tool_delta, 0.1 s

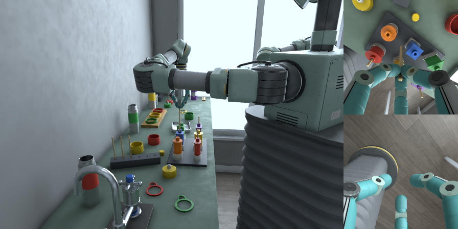R 465 337 1212, 0 100 -1, 99 0 17, 31, tips 0 -24 147, 20 12 146, -20 12 146. L 30 290 1032, -2 100 -2, -85 -1 53, 2, tips 0 8 146, 8 -4 147, -8 -4 147. Base. Camera 546, -1 31 95, 100 2 0

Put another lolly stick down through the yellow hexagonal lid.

R500500500500500500499i500500499m500500500 L446460492500501500498t500495497i493504496m506504497 B500500500
